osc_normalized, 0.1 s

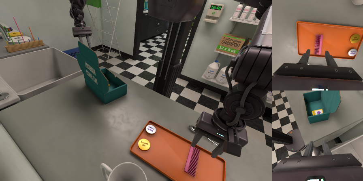R 476 -292 150, 9 57 -82, 99 -15 0, 30. L 490 544 98, 0 0 -100, 28 -96 0, 52. Base. Camera 817 527 475, -57 -54 -62, -74 67 9

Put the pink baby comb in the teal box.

[0.000, 0.000, 0.000, 0.000, 0.000, 0.000, 0.45, 0.003, -0.008, -0.077, 0.000, 0.000, 0.000, 0.06, 0.000, 0.000, 0.000]
